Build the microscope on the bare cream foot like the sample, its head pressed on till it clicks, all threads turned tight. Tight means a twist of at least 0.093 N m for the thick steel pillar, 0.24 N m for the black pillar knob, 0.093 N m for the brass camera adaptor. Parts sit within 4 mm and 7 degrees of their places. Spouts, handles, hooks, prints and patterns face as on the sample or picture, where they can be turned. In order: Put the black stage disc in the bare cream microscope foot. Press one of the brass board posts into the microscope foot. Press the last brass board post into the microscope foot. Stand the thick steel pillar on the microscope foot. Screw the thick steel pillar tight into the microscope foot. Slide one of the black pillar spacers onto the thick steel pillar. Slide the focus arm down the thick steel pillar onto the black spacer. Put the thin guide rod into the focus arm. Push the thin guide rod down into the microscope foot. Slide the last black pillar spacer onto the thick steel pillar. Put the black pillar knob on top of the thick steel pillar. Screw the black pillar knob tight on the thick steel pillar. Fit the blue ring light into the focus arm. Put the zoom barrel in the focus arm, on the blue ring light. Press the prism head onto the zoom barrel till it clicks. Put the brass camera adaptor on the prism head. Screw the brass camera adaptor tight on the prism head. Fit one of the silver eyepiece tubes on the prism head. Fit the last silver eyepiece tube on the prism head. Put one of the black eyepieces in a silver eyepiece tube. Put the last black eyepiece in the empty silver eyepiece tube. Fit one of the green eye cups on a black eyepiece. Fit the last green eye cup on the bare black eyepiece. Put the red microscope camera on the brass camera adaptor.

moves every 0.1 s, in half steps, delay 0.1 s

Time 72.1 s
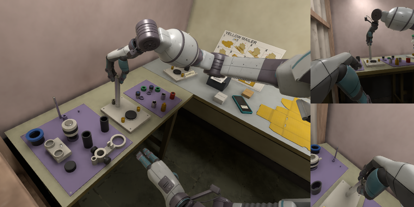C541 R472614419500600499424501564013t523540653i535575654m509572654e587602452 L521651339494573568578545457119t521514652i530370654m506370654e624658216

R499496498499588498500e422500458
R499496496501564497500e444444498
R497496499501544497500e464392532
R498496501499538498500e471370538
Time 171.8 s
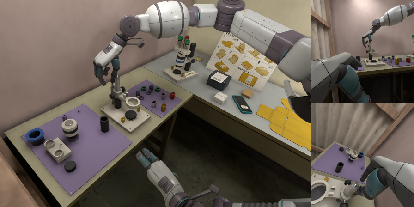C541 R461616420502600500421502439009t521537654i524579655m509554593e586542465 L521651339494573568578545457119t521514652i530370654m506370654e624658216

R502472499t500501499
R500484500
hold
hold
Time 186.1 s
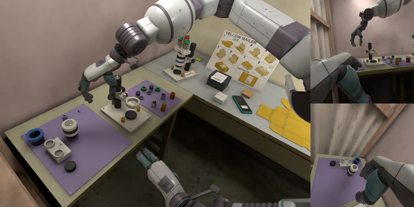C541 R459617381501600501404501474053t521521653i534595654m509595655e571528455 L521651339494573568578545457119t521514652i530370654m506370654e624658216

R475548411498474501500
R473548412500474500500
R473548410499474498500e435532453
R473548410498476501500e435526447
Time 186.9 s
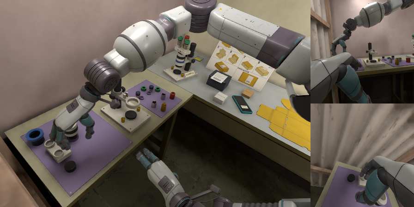C541 R447637344502600500418502443053t521521653i534595654m509595655e543541434 L521651339494573568578545457119t521514652i530370654m506370654e624657216

R483538447498492501500
R489536462
R493528479501498502500
R497522491
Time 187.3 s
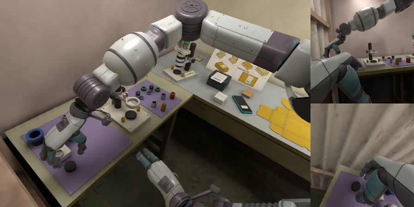C541 R444644336502600500420502440054t521521653i534595654m509595655e537546427 L521651339494573568578545457119t521514652i530370654m506370654e624658216

R499512498
hold
hold
hold
R500514500
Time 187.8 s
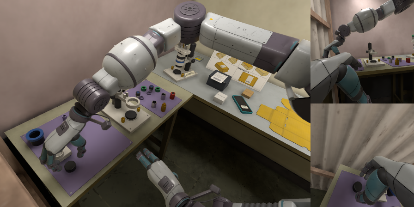C541 R443646335502600500420501440054t521521653i534595654m509595655e537547427 L521651339494573568578545457119t521514652i530370654m506370654e624658216

R500528500
R500540500498502501500e496520495
R500540500
R500530500
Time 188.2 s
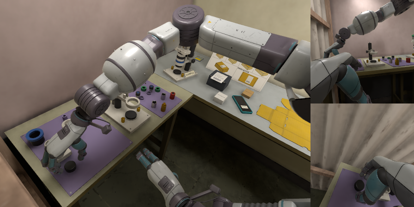C541 R443653335501600499420501440054t521521653i534595654m509595655e536551426 L521651339494573568578545457119t521514652i530370654m506370654e624658216

R500516500
R500506500
hold
hold
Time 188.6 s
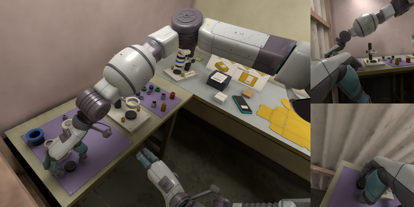C541 R443655335501600499420501440053t521521653i534595654m509595655e536553426 L521651339494573568578545457119t521514652i530370654m506370654e624658216

hold
Rt500504500i500497500m500496500
Rt500506500i500495500m500495500
Rm500495500
Rt500505500i500496500m500494500
Rt500504500i500496500m500494500
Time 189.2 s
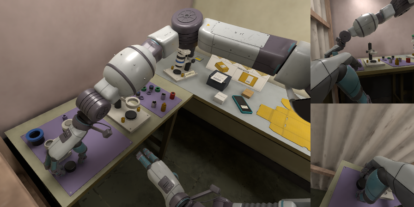C541 R444655335501600499420501440044t521526653i534590654m509590655e536553426 L521651339494573568578545457119t521514652i530370654m506370654e624658216

Rt500504500i500496500m500494500
Rt500504500i500496500m500494500
Rt500504500i500496500m500494500
Rt500504500i500496500m500494500
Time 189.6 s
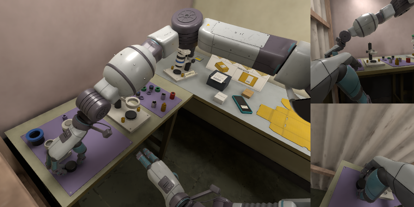C541 R444655335501600499420501440034t521530653i534586654m509583655e536553426 L521651339494573568578545457119t521514652i530370654m506370654e624658216

Rt500500499i500496500m500499500
Ri500496500
Ri500496500
Ri500495500
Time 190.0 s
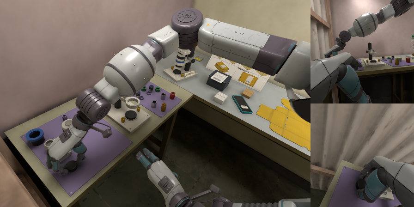C541 R443655335501600499420501440031t521529653i534581655m509581655e536553426 L521651339494573568578545457119t521514652i530370654m506370654e624658216

Rt500503500i499500500m500497499
Rt501507499i499499499m500496498
Rt501509499i499499499m500495498
R500492500t501507499m500497499
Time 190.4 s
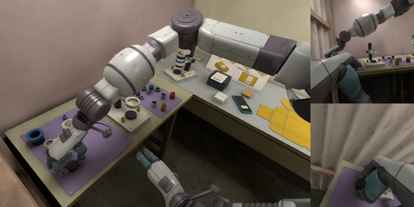C541 R443655335501600499420501440030t521530653i533581654m509580654e536553426 L521651339494573568578545457119t521514652i530370654m506370654e624658216

R500478500
R500458500500498500500i500497499
R500440500500494500500m499496499e504462505
R502422506500488500500t500507499
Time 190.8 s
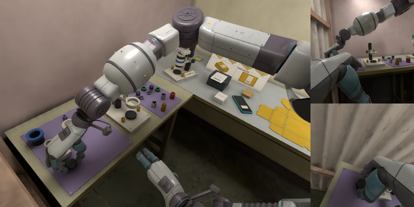C541 R443649335501600499420501440029t522530653i533581654m509580654e537548427 L521651339494573568578545457119t521514652i530370654m506370654e624658216

R505406513500484500500
R507400527500482500500t500508499e525460529
R511398538500480500500t500509498m500496498
R515404554500478500500i500497499
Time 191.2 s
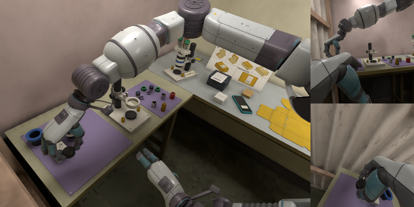C541 R445627340500600500429500429029t521531653i533580654m509580654e542540433 L521651339495573568578545457119t521514652i530370654m506370654e624658216

R523418570501476497500t500509498i500496499m500495498
R523432585501474497500e550502552
R527446594499472498500e550510550
R529458600499472498500e554518551
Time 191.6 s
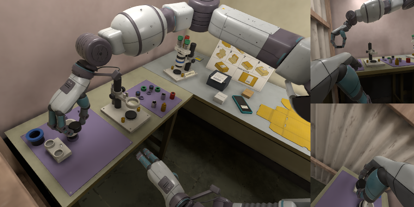C541 R450613354500600500441500419029t521531653i534580654m509580654e553540444 L521651339495573568578545457119t521514652i530370654m506370654e624658216

R530470604499474498500e553522547
R529474606499474498500e548518540
R531480608501474497500e544516535
R530478608501474497500e543512532
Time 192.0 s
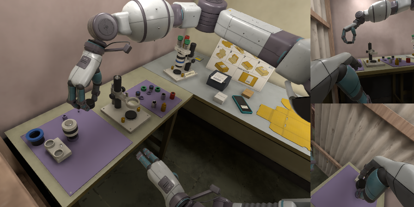C541 R457606378500600500460500408028t521531653i534580654m509580654e564544453 L521651339495573568578545457119t521514652i530370654m506370654e624658216

R531480608501474497500e539506527
R531478608501476497500e536502523
R531478608502478499500e533502522
R530482604501482497500e530502519
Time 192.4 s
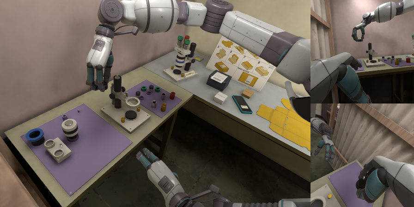C541 R464602397500600500475500403028t521531653i534580654m509580654e573545458 L521651339495573568578545457119t521514652i530370654m506370654e624658216

R527482596501484497500e524498515
R523490583501488497500e521496512
R519506565
R511516545502498499500
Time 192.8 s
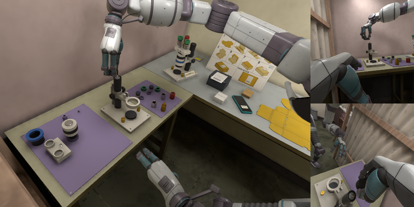C541 R470599415500600499485499401028t521531653i534580654m509580654e578545461 L521651339495573568578545457119t521514652i530370654m506370654e624658216

R505522521
R503518508
R501510502
R500502500502500499500
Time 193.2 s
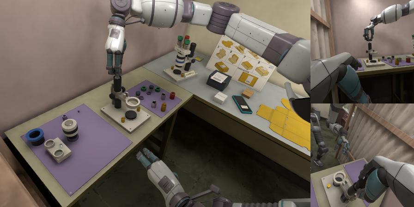C541 R471602419500600500486500401028t521531653i534580654m509580654e580547462 L521651339494573568578545457119t521514652i530370654m506370654e624658216

hold
hold
R502506499499500498500
R501512497499500496500
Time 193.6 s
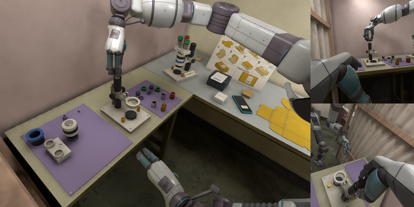C541 R471602419501600500486500401028t521531653i534580654m509580654e579547462 L521651339494573568578545457119t521514652i530370654m506370654e624658216

R501514497
R500512500
R500510500
R500510500
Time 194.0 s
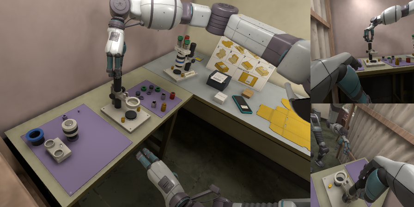C541 R471605419502600500486500401028t521531653i534580654m509580654e579548461 L521651339494573568578545457119t521514652i530370654m506370654e624658216

hold
hold
hold
hold
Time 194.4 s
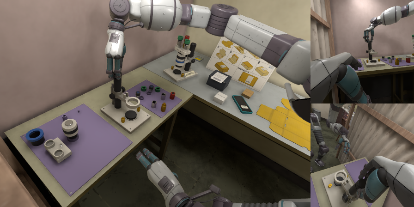C541 R471606419502600500486500401028t521531653i534580654m509580654e579549461 L521651339494573568578545457119t521514652i530370654m506370654e624658216

R501502502
R501504502
R501504502
hold
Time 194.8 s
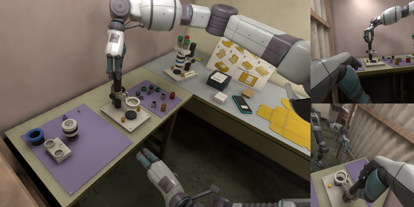C541 R471607419502600500486500401028t521531653i534580654m509581654e579549461 L521651338494573568578545457119t521514652i530370654m506370654e624658216

hold
R501502502500526500500e528492513
R501500502500554500500
R501498502500572500500e570482531
R501500502500582500500
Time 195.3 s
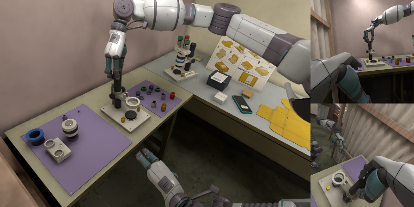C541 R471607419503600500462501407028t521531653i534580654m509581654e587547465 L521651338495573568578545457119t521514652i530370654m506370654e624658216

R501498502501582502500e564468524
R501498502499576503500
R501498502499572503500
R499498503501568502500e527460505
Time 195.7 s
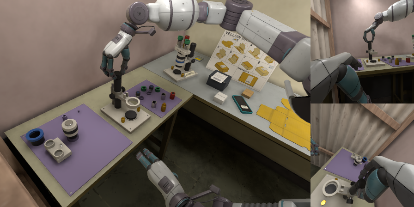C541 R471607419503600499415502447028t521531653i534580654m509581654e598541468 L521651338495573568578545457119t521514652i530370654m506370654e624658216

R500498500501566502500
R500498500501566502500
R501498502501566502500e502488499
R501498502502570499500
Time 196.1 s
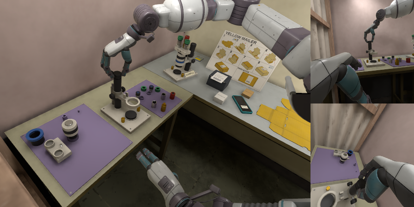C541 R471607419502600499401502487028t521531653i534580654m509580654e600535468 L521651339495573568578545457119t521514652i530370654m506370654e624658216

R500498500502574499500
R498498501502578499500
R500498500502584499500e445482477
R500498500502594499500
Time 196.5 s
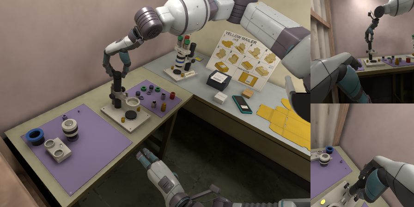C541 R471607419502600499408502540028t521531653i534580654m509580654e593533466 L521651339494573568578545457119t521514652i530370654m506370654e624658216

R500498500502604499500e411480457
R500498500503608497500
R500498500503604497500e399488442
R500498500503594497500
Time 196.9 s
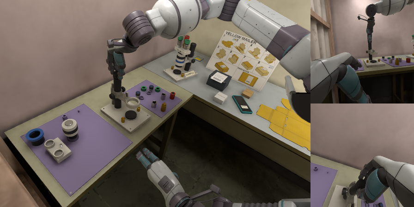C541 R471607419501600498459502591028t521530653i534580654m509580654e574531457 L521651339494573568578545457119t521514652i530370654m506370654e624658216

R500498500503564497500t501510498i499497500m500496499
R500498500501530497500
hold
hold
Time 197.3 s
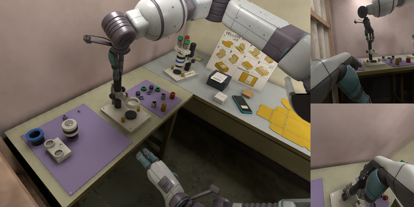C541 R471606419501600499497501600028t520530653i534579654m509580654e567532453 L521651339494573568578545457119t521514652i530370654m506370654e624658216

Rt502510498
R500498500499498498500t501505499i500499499m500498499
R499498498t499500500i500501500m500501500
Rt500499500
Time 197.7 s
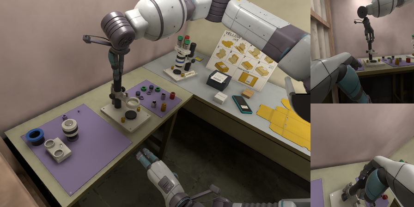C541 R471606419501600500496500600029t520530653i534579654m509580655e567532453 L521651338494573568578545457119t521514652i530370654m506370654e624658216

R499498498499494498500i500501500m500501500
R501500497499474498500t500499500i500501500m500501500e519490510
R501500497498452501500t500498500i500502500m500502500
R502500499498426501500t500495500i500506500m500506500e568496542
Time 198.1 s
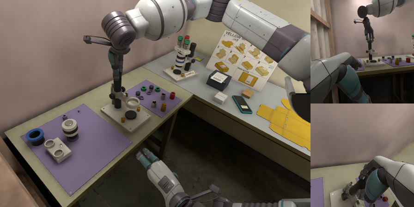C541 R471606419502600500484501599032t520528653i534581654m509582655e570530455 L521651339495573568578545457119t521514652i530370654m506370654e624658216

R503502501498408501500t501497500i500507500m500508499
R503500501498400501500t501499500e594510552
R503500501496400501500t501502500m500502500e595512547
R501500502497404503500
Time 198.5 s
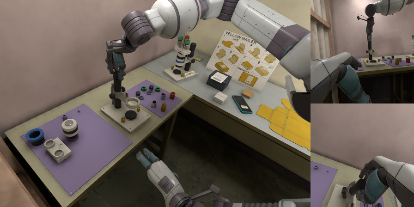C541 R471606419503600500428502569043t521525653i534588655m509590654e587532464 L521651339495573568578545457119t521514652i530370654m506370654e624658216

R501500502497408503500e572506530 Le501502502
R501502502497416503500
R501498502496426501500e539504514 Le503502501
R501500502496432501500
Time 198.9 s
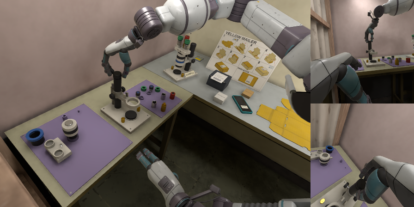C541 R472606419502600501401502512041t521527653i534589655m509589655e599533468 L521651339495573568578545457119t521514652i530370654m506370654e624658216

R498500501496434501500
R499502503496434501500
R498502501496434499500
R500500500497432499500e485560501
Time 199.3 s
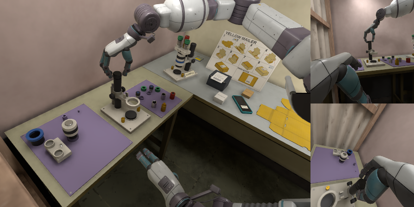C541 R471606419502600500406502465041t521527653i534589655m509589655e600538469 L521651339494573568578545457119t521514652i530370654m506370654e624658216

R500502500497430499500
R501504502497426499500
R498500501497418499500
R497502499497410499500e424526470
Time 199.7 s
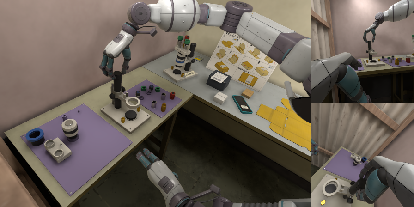C541 R472606419501600500436501423041t521527653i534589655m509589655e592548467 L521651339494573568578545457119t521514652i530370654m506370654e624658216

R497502497497412499500
R497500497499420498500
R499502498499448498500
R502500499499478498500
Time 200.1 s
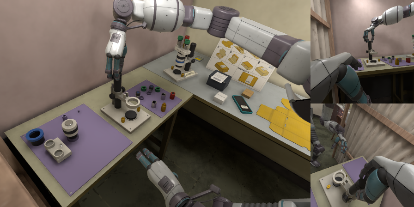C541 R471606419501600499493499400041t521527653i534589655m509589655e577552461 L521651338494573568578545457119t521514652i530370654m506370654e624658216

R503500501
hold
Rt500501500i500499500m500499500
Rt500504500i500496500m500495500
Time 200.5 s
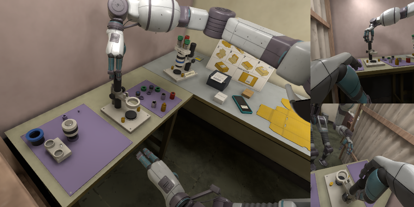C541 R472606419501600499495499400041t521527653i534589655m509589655e577552460 L521651339494573568578545457119t521514652i530370654m506370654e624658216

Rt500505500i500495500
R500500500502502499500i500495500m500495500
Rt500504500i500495500m500495500e500492500
R500500500500502500500t500503500i500495500m500499500
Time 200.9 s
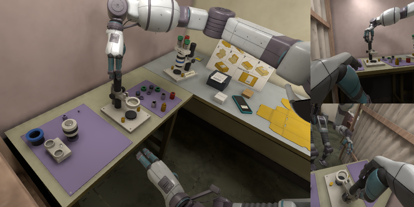C541 R471606419502600500494500400032t521532653i534584655m509584655e577551460 L521651339494573568578545457119t521514652i530370654m506370654e624658216

Rt500503499i500498499m500498499
Rt501511497i499496498m500495497
R501500502500502500500t501514497i499495498m500493497
Rt501511498
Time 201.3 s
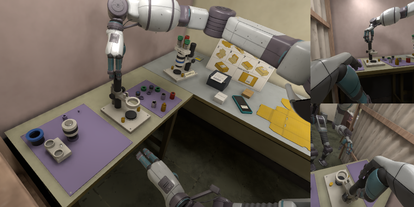C541 R471606419502600499494499400029t521533653i534583654m509583654e577551461 L521651339494573568578545457119t521514652i530370654m506370654e624658216

R500498500500504500500t501511498i499494499
R500500500500520500500
R502500499500542500500m499493498
R503500501500568500500e566484532
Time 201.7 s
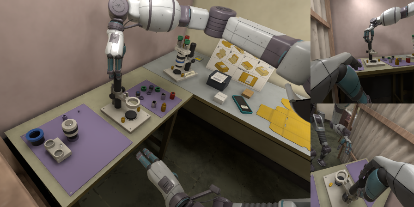C541 R471606419502600499483500401028t522534653i534582654m509583654e581551462 L521651339495573568578545457119t521514652i530370654m506370654e624658216

R503500501500586500500t501514497i499493499m499492498
R503498501501588502500t502516496i499492498
R500500500501580502500e566472524
R500500500501576502500m500491497
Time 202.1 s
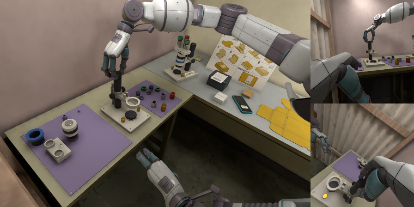C541 R472607419503600500432501427028t522534653i534582655m508583654e595546468 L521651338495573568578545457119t521514652i530370654m506370654e624658216

R500500500501572502500
R500500500501568502500t501516496e525466506
R500500500500566500500
R499500498500568500500e504506501 Le501502502
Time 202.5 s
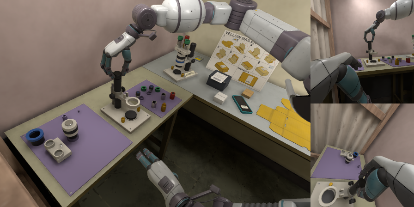C541 R472607419502600499405502470027t522534653i534582654m509582654e601539469 L521651339495573568578545457119t521514652i530370654m506370654e624658216

R500500500502570499500e494524500
R500498500502574499500
R499500498502580499500
R499500498502586499500e449490482
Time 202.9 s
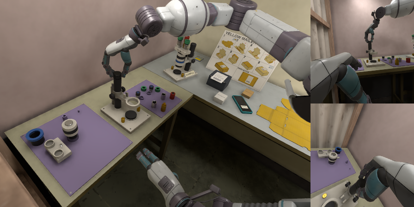C541 R472607419502600499402502521027t522534653i534582654m509582654e597542468 L521651339494573568578545457119t521514652i530370654m506370654e624658216

R499498498502592499500
R497498499501598497500e415488464
R497500499503600497500t500517495m500493497
R497498499503600497500e401490448
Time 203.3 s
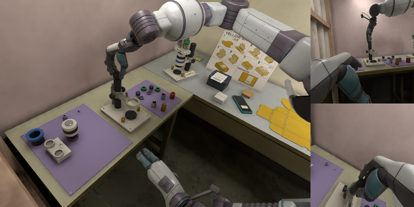C541 R472607419501600498437502578027t522533653i534581654m509582654e582541462 L521651339494573568578545457119t521514652i530370654m506370654e624658216

R497498499503592497500
R498498501503578497500e426476452
R500498500501548497500e455470467
hold
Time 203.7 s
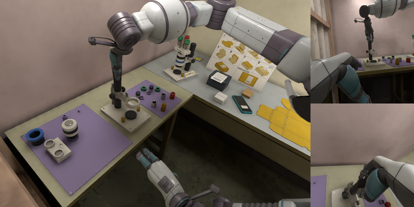C541 R471607419501600499493501600027t520533653i534580654m509582654e567538454 L521651339494573568578545457119t521514652i530370654m506370654e624658216

hold
hold
Rt502514497i499495499m500494499e499486498
Rt501505499i500498500m500498500e499478496 Le499500498
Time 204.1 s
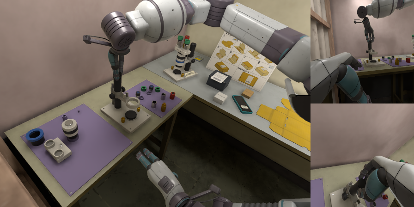C541 R471607419501600499496501600027t520533653i534581654m509582654e567536454 L521651339494573568578545457119t521514652i530370654m506370654e624658216

Rt500499500i500501500m500501500e498474494
R500498500499494498500
R500500500499474498500i500501499m500501499e517486511
R500500500498452501500t500500499i500501500
